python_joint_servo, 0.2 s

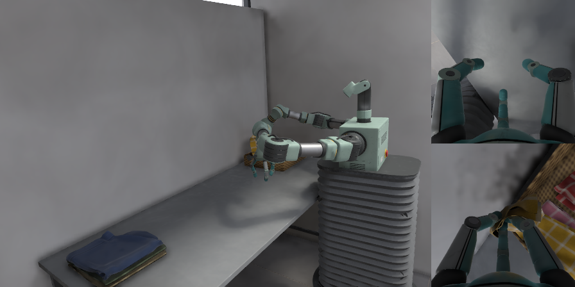R joints 88 32 -67 62 -147 79 8, 790 -298 1007, 73 -2 -69, -69 3 -73, 0, tips 0 -11 148, 4 4 148, -6 3 148. L joints 105 59 -93 116 -118 116 28, 427 301 937, 0 0 -100, 98 18 0, 76, tips 0 46 147, 40 -23 147, -41 -23 147. Torso joints 269. Base. Camera -313 1640 1492, 59 -77 -24, -80 -59 -8
right.servo_j([1.534, 0.564, -1.177, 1.082, -2.570, 1.378, 0.145])
right.gripper.move(0.000)
right.move_thumb(0.000, -0.011, 0.148)
right.move_index(0.004, 0.004, 0.148)
right.move_middle(-0.006, 0.003, 0.148)
left.servo_j([1.825, 1.037, -1.629, 2.021, -2.067, 2.032, 0.486])
left.gripper.move(0.076)
left.move_thumb(0.000, 0.046, 0.147)
left.move_index(0.040, -0.023, 0.147)
left.move_middle(-0.041, -0.023, 0.147)
torso.move(0.269)
base.move(0.000, 0.000, 0.000)

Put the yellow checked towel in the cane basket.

right.servo_j([1.595, 0.608, -1.201, 1.170, -2.552, 1.486, 0.130])
right.gripper.move(0.055)
right.move_thumb(0.000, 0.026, 0.120)
right.move_index(-0.036, -0.020, 0.102)
right.move_middle(0.034, -0.020, 0.103)
left.servo_j([1.825, 1.037, -1.630, 2.020, -2.067, 2.032, 0.485])
left.move_middle(-0.040, -0.023, 0.147)
